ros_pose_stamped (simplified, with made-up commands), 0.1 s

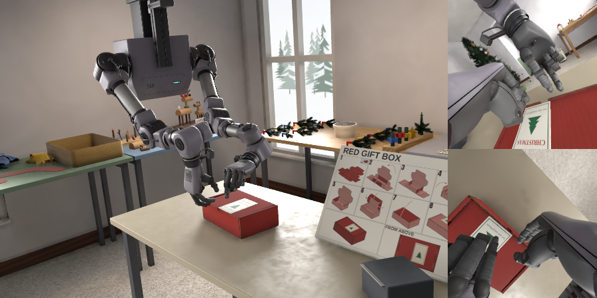R 564 -98 874, -12 75 -65, 3 -65 -76, 28, tips 15 29 124, 22 64 126, 5 81 129, -11 40 66, -27 38 59. L 622 -75 877, 16 -47 -87, -28 82 -50, 0, tips 20 -43 80, 20 -44 123, 5 -43 75, -11 -40 66, -27 -37 60. Base. Camera 1779 -820 1366, -82 53 -23, 56 83 -9
right_pose: {position: {x: 0.5639, y: -0.0981, z: 0.8735}, orientation: {x: -0.908, y: -0.037, z: 0.049, w: 0.414}}
right_gripper: {position: 0.0283}
right_thumb: {thumb_x: 0.0152, thumb_y: 0.0291, thumb_z: 0.1244}
right_index: {index_x: 0.0220, index_y: 0.0641, index_z: 0.1257}
right_middle: {middle_x: 0.0050, middle_y: 0.0807, middle_z: 0.1292}
right_ring: {ring_x: -0.0113, ring_y: 0.0402, ring_z: 0.0658}
right_little: {little_x: -0.0271, little_y: 0.0379, little_z: 0.0592}
left_pose: {position: {x: 0.6217, y: -0.0747, z: 0.8775}, orientation: {x: -0.159, y: 0.953, z: -0.255, w: 0.044}}
left_gripper: {position: 0.0000}
left_thumb: {thumb_x: 0.0205, thumb_y: -0.0434, thumb_z: 0.0805}
left_index: {index_x: 0.0201, index_y: -0.0441, index_z: 0.1233}
left_middle: {middle_x: 0.0050, middle_y: -0.0435, middle_z: 0.0746}
left_ring: {ring_x: -0.0113, ring_y: -0.0403, ring_z: 0.0664}
left_little: {little_x: -0.0270, little_y: -0.0373, little_z: 0.0597}
base: {forward: 0.0000, left: 0.0000, turn_left: 0.000}

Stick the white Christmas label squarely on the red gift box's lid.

right_pose: {position: {x: 0.5733, y: -0.1306, z: 0.8889}, orientation: {x: -0.892, y: -0.031, z: 0.020, w: 0.450}}
right_gripper: {position: 0.0235}
right_thumb: {thumb_x: 0.0153, thumb_y: 0.0288, thumb_z: 0.1243}
right_index: {index_x: 0.0221, index_y: 0.0646, index_z: 0.1252}
right_middle: {middle_x: 0.0050, middle_y: 0.0687, middle_z: 0.1266}
right_ring: {ring_x: -0.0115, ring_y: 0.0402, ring_z: 0.0659}
right_little: {little_x: -0.0274, little_y: 0.0378, little_z: 0.0593}
left_pose: {position: {x: 0.6118, y: -0.0528, z: 0.9144}, orientation: {x: -0.159, y: 0.953, z: -0.255, w: 0.043}}
left_thumb: {thumb_x: 0.0206, thumb_y: -0.0441, thumb_z: 0.0801}
left_index: {index_x: 0.0208, index_y: -0.0458, index_z: 0.1239}
left_middle: {middle_x: 0.0050, middle_y: -0.0430, middle_z: 0.0747}
left_ring: {ring_x: -0.0111, ring_y: -0.0402, ring_z: 0.0668}
left_little: {little_x: -0.0269, little_y: -0.0373, little_z: 0.0600}
base: {forward: 0.0000, left: -0.0001, turn_left: 0.000}
